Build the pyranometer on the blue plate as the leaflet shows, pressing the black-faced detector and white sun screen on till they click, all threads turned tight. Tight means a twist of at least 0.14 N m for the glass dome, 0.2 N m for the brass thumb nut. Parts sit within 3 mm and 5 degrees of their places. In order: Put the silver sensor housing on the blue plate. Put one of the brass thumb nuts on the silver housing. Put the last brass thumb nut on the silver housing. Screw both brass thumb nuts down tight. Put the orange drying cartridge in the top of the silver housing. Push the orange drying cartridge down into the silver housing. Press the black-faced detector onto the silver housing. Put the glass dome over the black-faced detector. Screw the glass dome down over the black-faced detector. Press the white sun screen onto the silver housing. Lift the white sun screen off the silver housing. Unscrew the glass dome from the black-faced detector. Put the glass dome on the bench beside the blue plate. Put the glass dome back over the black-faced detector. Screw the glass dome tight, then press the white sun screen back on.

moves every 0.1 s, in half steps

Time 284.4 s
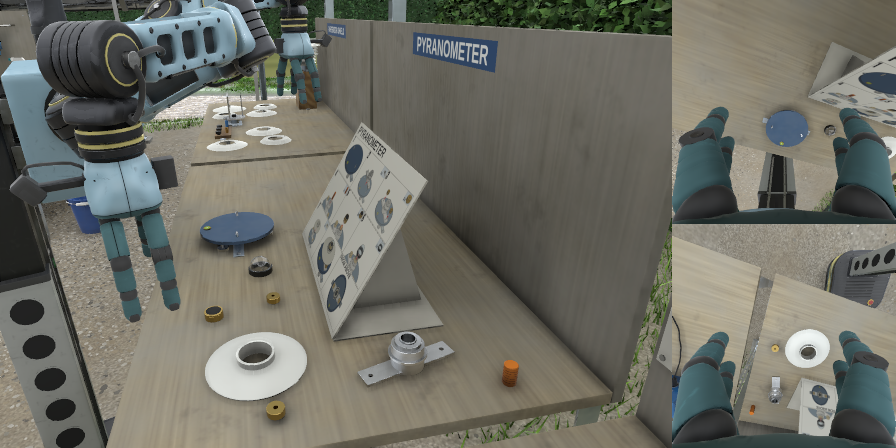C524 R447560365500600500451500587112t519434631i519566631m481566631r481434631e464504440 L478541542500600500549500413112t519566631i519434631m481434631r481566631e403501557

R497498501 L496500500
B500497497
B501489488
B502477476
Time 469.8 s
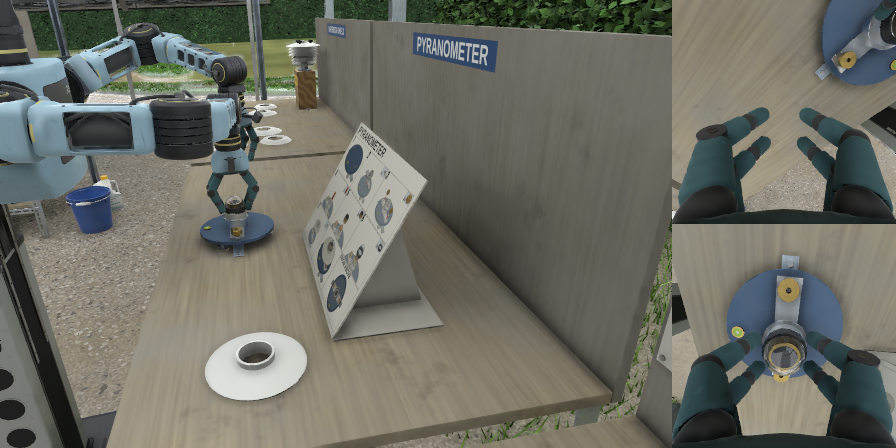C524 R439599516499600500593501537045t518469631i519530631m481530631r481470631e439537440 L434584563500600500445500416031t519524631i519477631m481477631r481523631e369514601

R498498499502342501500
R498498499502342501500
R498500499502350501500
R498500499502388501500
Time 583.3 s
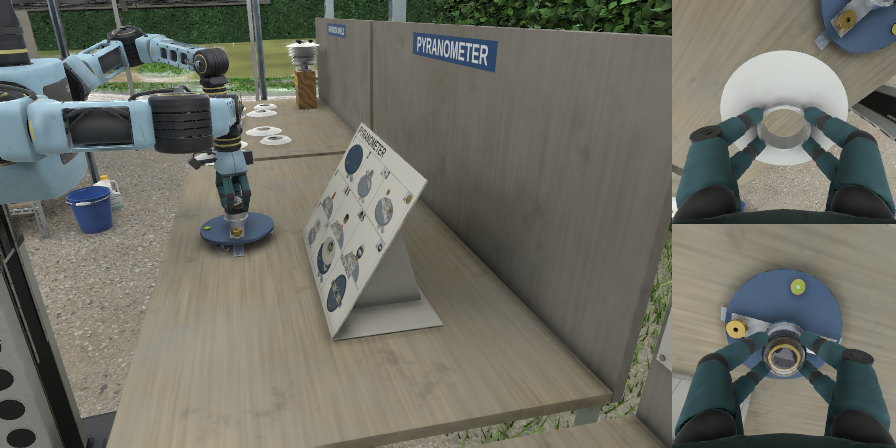C524 R439599516499600499455500590031t519477630i519524630m481524631r481476630e439535441 L422580570500600500446500416040t520528630i519472631m481472631r481528631e355515608

Li493538483m493538481r493462483
Rt500506499i500490498m500490498r500509498 Li493538483m493538481r493462483
R499498497500496500500t500502499i500497499m500497499r500503499 Li493538483m493538481r493462483
R499498497502486501500t500499500i500501500m500501500r500499500 Li493538484m493538482r493462484
R497498496502444501500t500497500i500503500m500503500r500497500 Li493538484m493538482r493462484
R497498496502398501500t500496500i500504500m500504500r500496500 Li493538483m493538481r493462483
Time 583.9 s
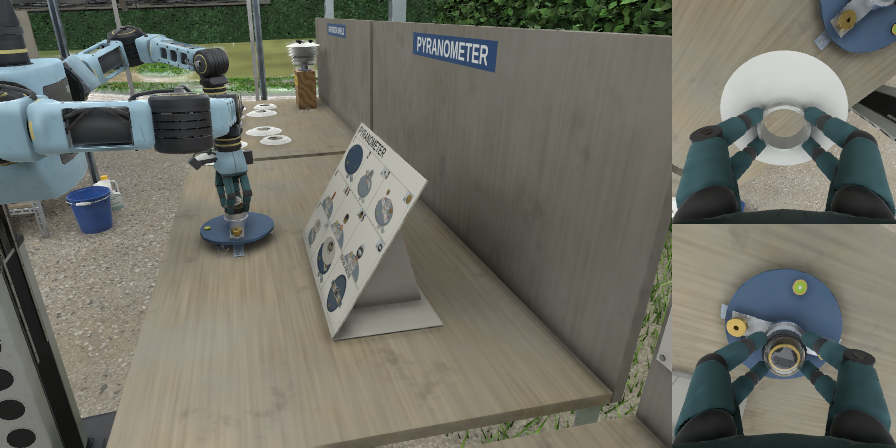C524 R439599516499600500449500586036t519475631i519526631m481526631r481474631e439535440 L422580570500600500446500416040t520528630i519472631m481472631r481528631e356515608

R496498498502360501500t500496500 Li493538483m493538481r493462483
R498500499502344501500 Li493538483m493538481r493462483
R498500499502336501500r500498500e499496506 Li493538484m493538482r493462484
R499500497502334501500t500499500i500501500m500501500 Li493538484m493538482r493462484
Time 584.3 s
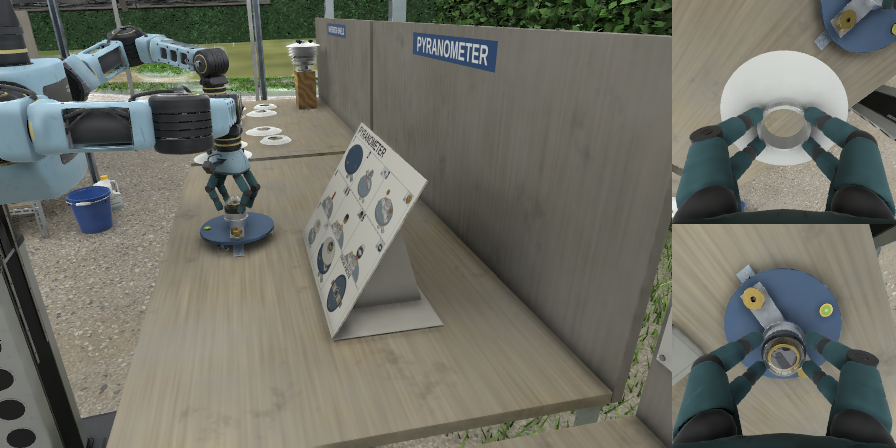C524 R438599516499600500403499526042t519471631i519529631m481529631r481471631e439535440 L422579570500600500446500416040t520528630i519472631m481472631r481528631e356515608

R497498496503334499500m500501500 Li493538483m493538481r493462483
R497498496503334499500t500499500m500501500 Li493538483m493538481r493462483
R497498496503334499500m500501500r500499500 Li493538483m493538481r493462483
R499498497502334501500 Li493538484m493538482r493462484
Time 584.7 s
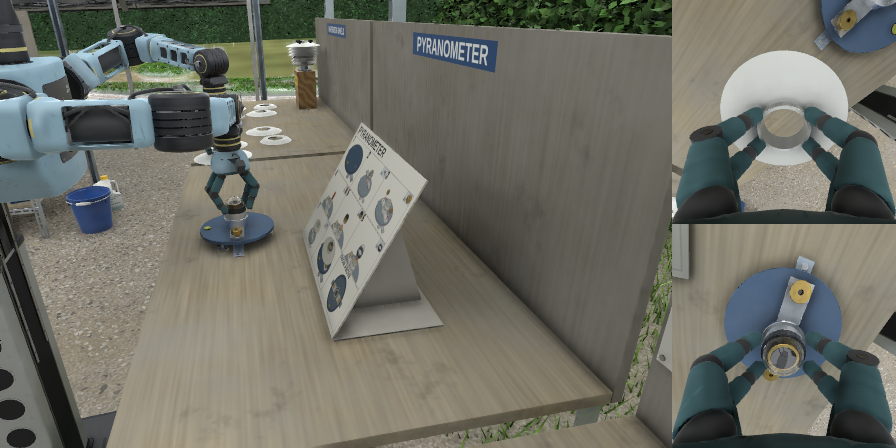C524 R438599516499600500419499442043t519470631i519530631m481530631r481470630e439535440 L422580570500600500446500416040t520528630i519472631m481472631r481528631e356515608

R499498497502334501500i500501500 Li493538484m493538482r493462484
R499500497502334501500 Li493538483m493538481r493462483
R499500497502332501500 Li493538483m493538481r493462483
R499500497502332501500 Li493538483m493538481r493462483
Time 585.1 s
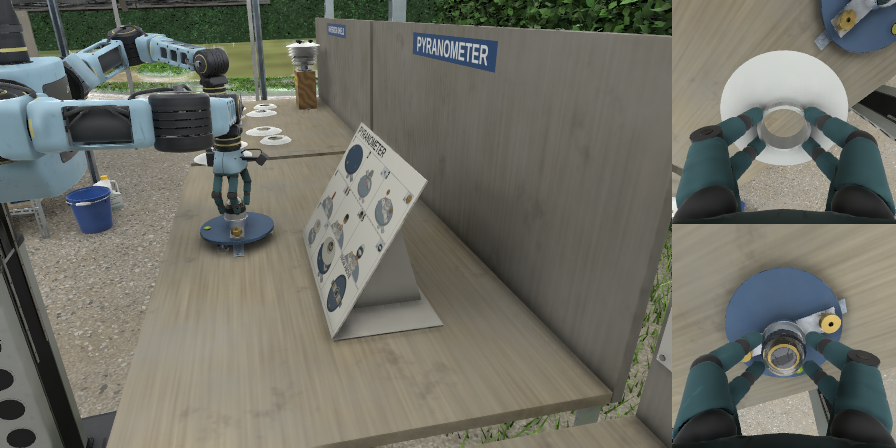C524 R438599516499600499494499400044t519470631i519530631m481530631r481470630e439535441 L422580570500600500446500416040t520528630i519472631m481472631r481528631e356515608

R499498497504334502500 Li493538484m493538482r493462484
R499498497504334502500 Li493538484m493538482r493462484
R499498497504334502500 Li493538483m493538481r493462483
R499498497503342499500 Li493538483m493538481r493462483
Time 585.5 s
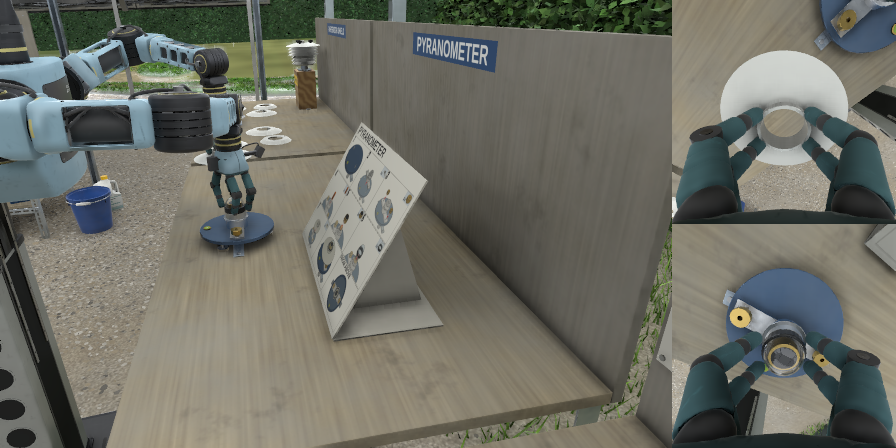C524 R439599516499600499574501433044t519470631i519530631m481530631r481470630e439535440 L422580570500600500446500416040t520528630i519472631m481472631r481528631e356515608

R499500497503382499500 Li493538483m493538481r493462483
Li493538484m493538482r493462484
R497500496500470500500 Li493538484m493538482r493462484
Li493538483m493538481r493462483
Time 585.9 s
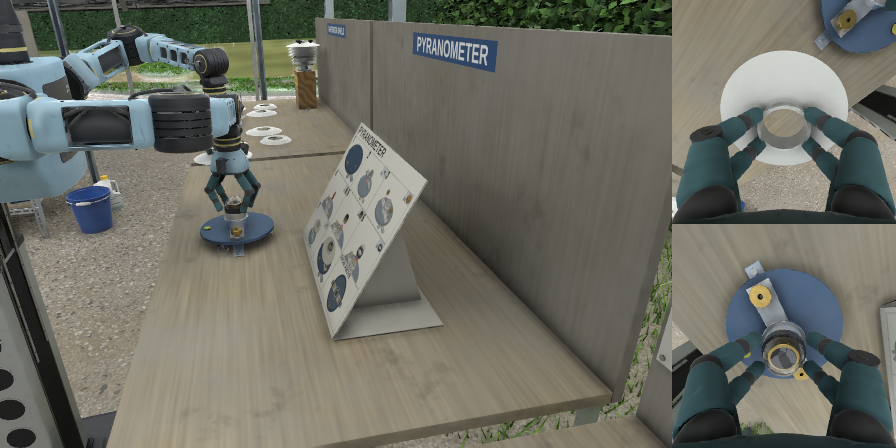C524 R439599516499600500597500477044t519470631i519530631m481530631r481470630e439535440 L422580570500600500446500416040t520528630i519472631m481472631r481528631e356515608

Li493538483m493538481r493462483
Li493538483m493538481r493462483
Rt500504500i500496500m500495500r500504500 Li493538484m493538482r493462484
R499498497500504500500 Li493538484m493538482r493462484
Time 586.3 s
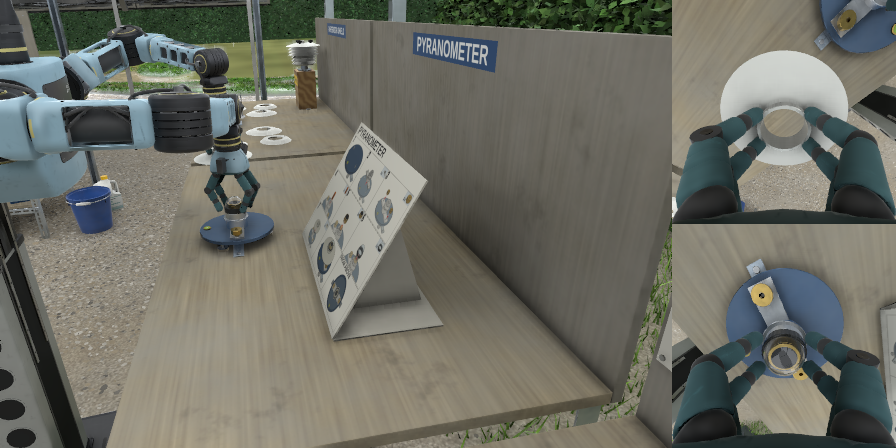C524 R438599516499600499598500478041t519472631i519529631m481528631r481471631e439535440 L422580570500600500446500416040t520528630i519472631m481472631r481528631e356515608

R499498497500514500500t500504500i500496500r500504500 Li493538483m493538481r493462483
R499498497500554500500t500504500i500496500m500496500r500504500 Li493538483m493538481r493462483
R498498499500596500500i500496500r500504500 Li493538483m493538481r493462483
R499500497500630500500t500501500i500499500m500498500r500501500 Li493538483m493538481r493462483
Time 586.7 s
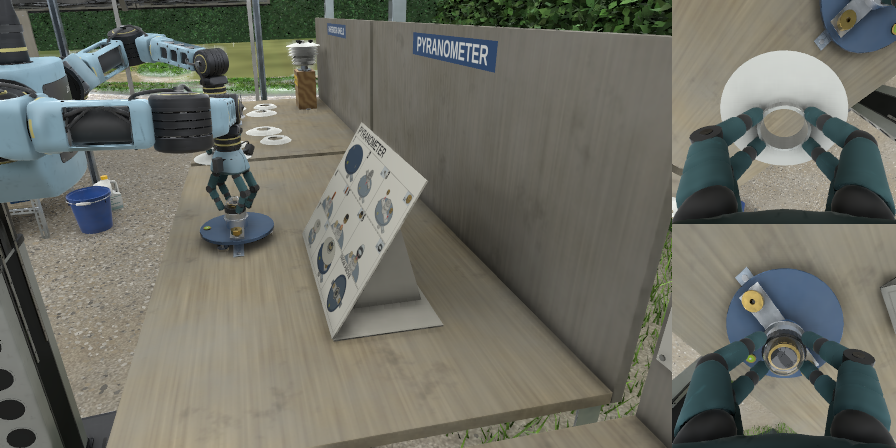C524 R438599516499600500587501450035t519475631i519526631m481525631r481475631e439535440 L422580570500600500446500416040t520528630i519472631m481472631r481528631e356515608

R499500497498646499500t500504499i500494499m500493498r500506499e500496504 Li493538484m493538482r493462484
R499500497498652499500t500507498i500488497m500487496r500511497 Li493538484m493538482r493462484
R499500497498654499500t500509498i500486496m500485496r500514496 Li493538483m493538481r493462483
R499498497498654499500 Li493538483m493538481r493462483
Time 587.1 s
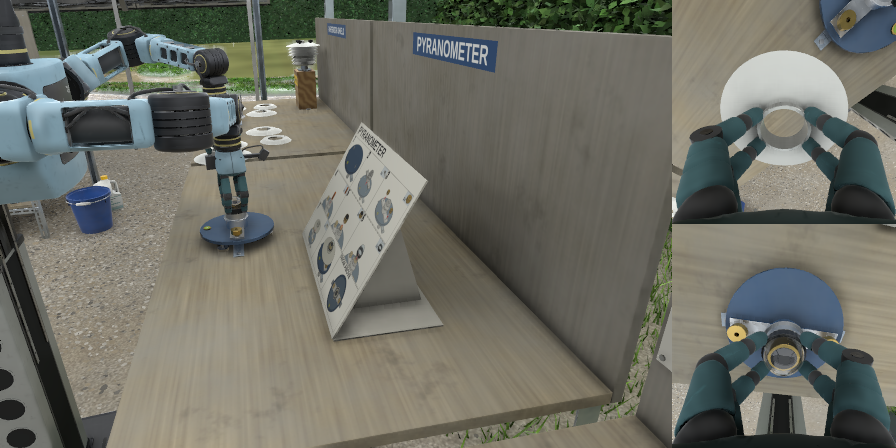C524 R438599516499600500525500403032t519476630i519524631m481523630r481476630e439535440 L422580570500600500446500416040t520528630i519472631m481472631r481528631e356515608

R499498497498654499500m500487496 Li493538483m493538481r493462483
R499498497498654499500 Li493538484m493538482r493462484
R499498497498654499500 Li493538484m493538482r493462484
R499498497498654499500 Li493538483m493538481r493462483
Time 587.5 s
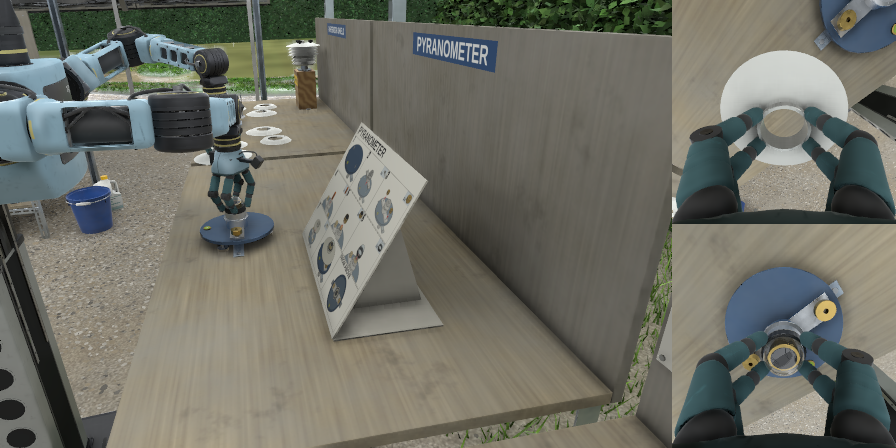C524 R438599516499600500446500416032t519476630i519524631m481523631r481476630e439535440 L422580570500600500446500416040t520528630i519472631m481472631r481528631e356515608

R499498497498654499500 Li493538483m493538481r493462483
R499498497498656499500 Li493538483m493538481r493462483
R499498497498656499500t499507498i500489497m500488497r500510497 Li493538484m493538482r493462484
R499498497497656501500t499508498i500488497m500486496r500512497 Li493538484m493538482r493462484
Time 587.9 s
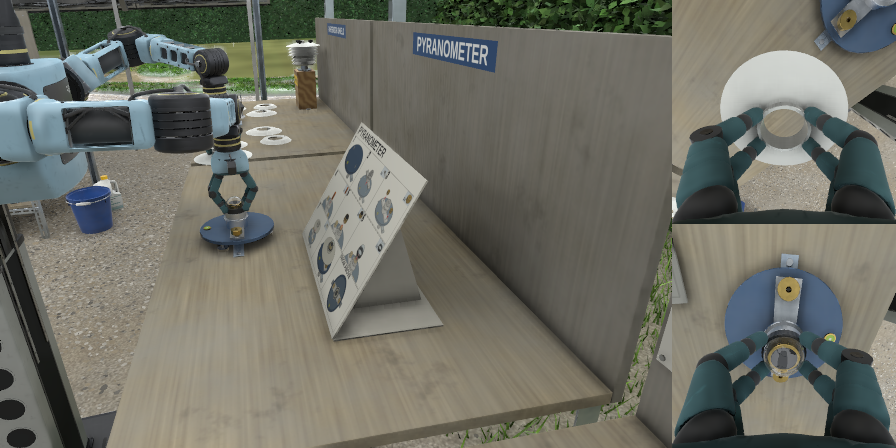C524 R438599517500600500402500482032t519476630i519524631m481523631r481477630e439535440 L422580570500600500446500416040t520528630i519472631m481472631r481528631e356515607

R499498497497648501500r500511497 Li493538483m493538481r493462483
R497498496500612500500t500508498 Li493538483m493538481r493462483
R497500496500568500500 Li493538483m493538481r493462483
Li493538484m493538482r493462484
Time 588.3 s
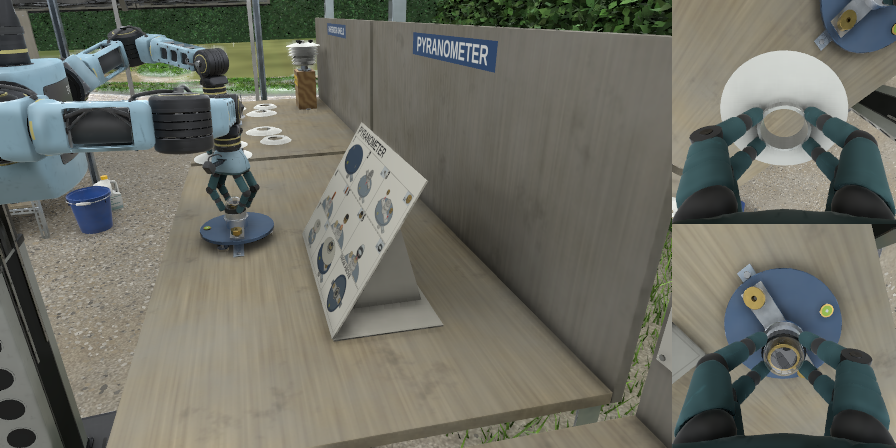C524 R439599516499600500407499537031t518475631i519523631m481524631r481477630e439535440 L422580570500600500446500416040t520528630i519472631m481472631r481528631e356515608

Li493538484m493538482r493462484
Li493538483m493538481r493462483
Li493538483m493538481r493462483
Rt500506498i500492498m500489497r500508498 Li493538483m493538481r493462483
Rt500502499i500497499m500496499r500503499 Li493538484m493538482r493462484
Rt500499500i500501500m500501500r500499500 Li492538484m493538482r493462484
Rt500497500i500503500m500503500r500497500 Li492538483m493538481r493462483
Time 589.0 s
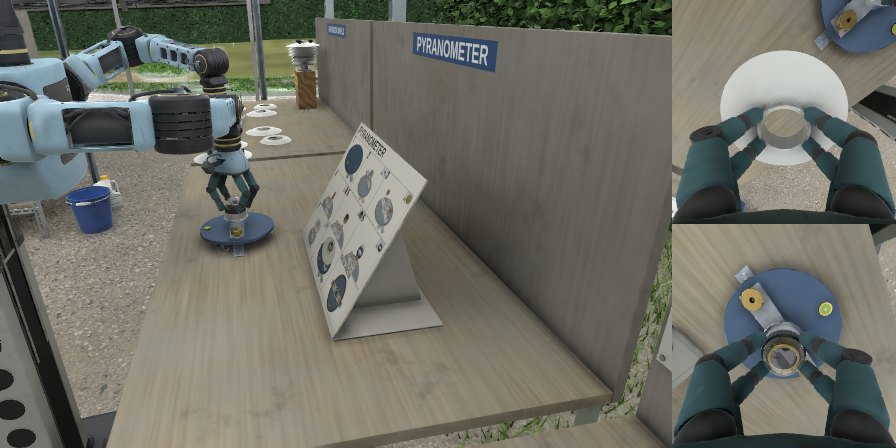C524 R438599516499600500408499539034t519474630i519524631m481525631r481475630e439535440 L422580570500600500446500416040t520528630i519472631m481472631r481528631e355515608

Rt500495500i500505500m500505500r500496500 Li492538483m493538481r492462483
Rt500496500 Li492538483m493538481r492462483
R499498497t500498500r500497500 Li492538483m493538481r492462483
Li492538484m493538482r492462484
R498494499i500502500m500501500 L498498495i492538484m493538482r492462484
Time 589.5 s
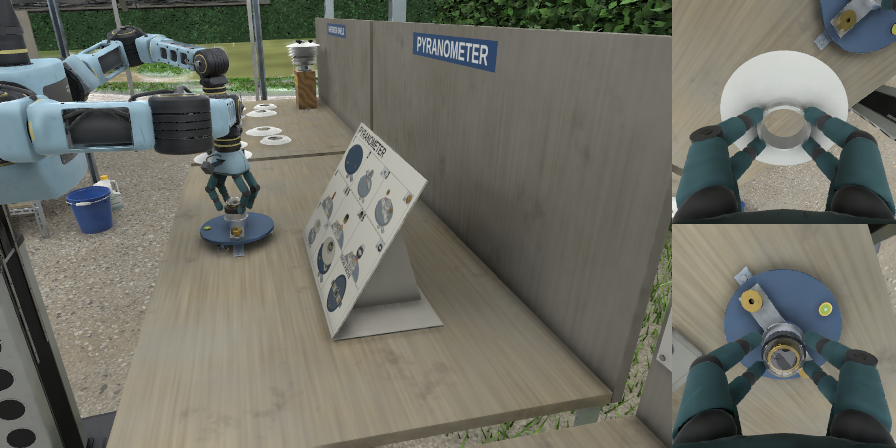C524 R438600516499600500408499540043t519470630i519528631m481530631r481471630e439535440 L422580570500600500446500416040t520528630i519472631m481472631r481528631e356515608

R498480499i500502500r500498500 L504498482i492538483m493538481r492462483
R499460497i500502500m500501500 L511498463i492538483m493538481r492462483
R500438496 L524498436i492538483m493538481r492462483
R503424488e500460491 L534496412i492538484m493538482r492462484e575472461
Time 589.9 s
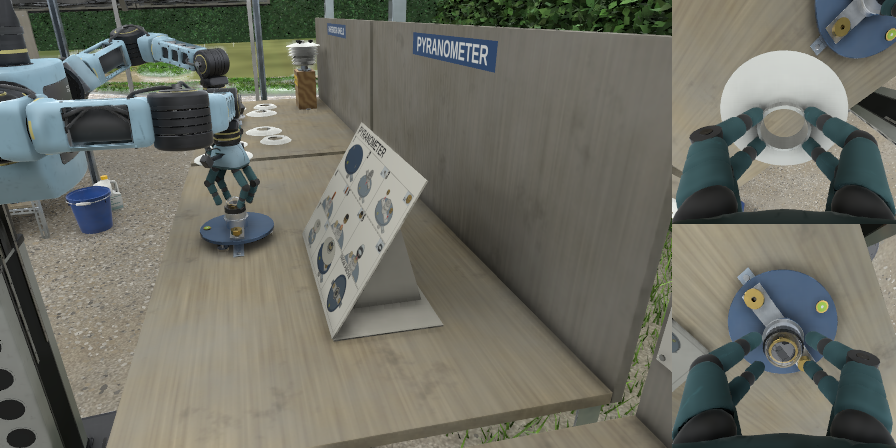C524 R438595516499600500408499540044t519470630i519530631m481530631r481470630e439533440 L423579566500600500446500416040t520528630i519472631m481472631r481528631e359514606

R506428474t500499501r500499501 L543492390i492538484m493538482r492462484e591466446
R512444452 L547486376i492538483m493538481r492462483
R520470423 L551484367i492538483m493538481r492462483
R528492396 L551482363500500500500i492538483m493538481r492462483
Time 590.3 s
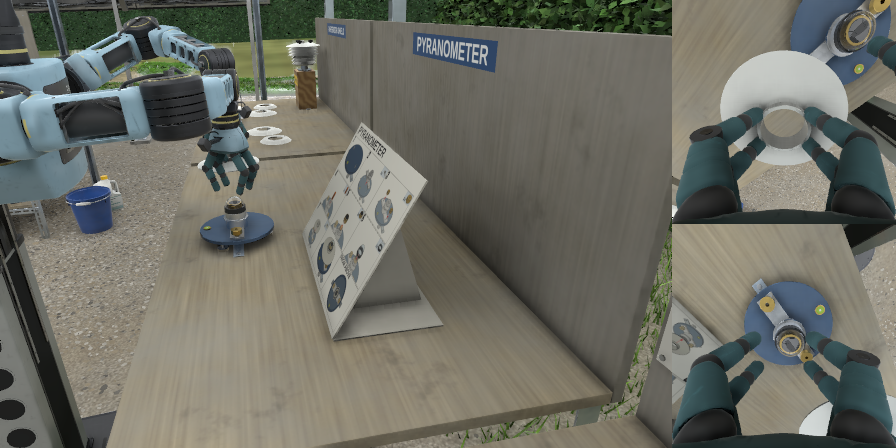C524 R440586511499600500408499540046t519469631i519530631m481531631r481468631e439528434 L430578549500600501446500416040t520528630i519472631m481472631r481528631e373509597

R535508373 L552480361i492538483m493538481r492462483
R537518360 L552478361i492538484m493538482r492462484e588484401
R538522354 L550482366i492538484m493538482r492462484e579488398
R538524354 L545490375i492538483m493538481r492462483
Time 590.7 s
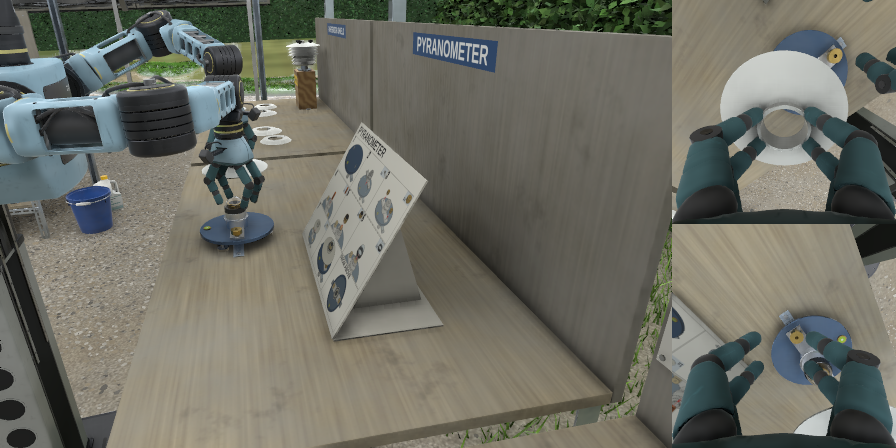C524 R446587491499600501408499540046t519469631i519530631m481531631r481468631e438529415 L439575528499600501446500416040t520528630i519472631m481472631r481528631e388506582

R536520362 L538504394i492538483m493538481r492462483
R533516374 L530520417i492538483m493538481r492462483
R526508397 L519534447i492538483m493538481r492462483
R518504422 L510538471i492538484m493538482r492462484
